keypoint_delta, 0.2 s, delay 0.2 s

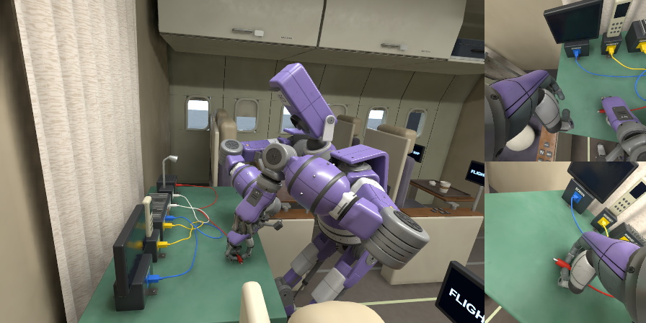R 22 573 724, 0 100 0, -94 0 -33, 2, tips 18 34 107, 18 58 108, 6 43 74, -10 40 66. L 49 375 613, 16 93 34, 75 -34 57, 13, tips 17 -27 106, 17 -67 108, 7 -44 74, -10 -40 66. Base. Camera 569, 2 29 96, 100 -6 0

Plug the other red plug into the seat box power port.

R500500500496500499504500502t503524483i505477482m500500495r500500495 L500500500497502497503499502t500499501i500500500m500500499r500500500 B500500500
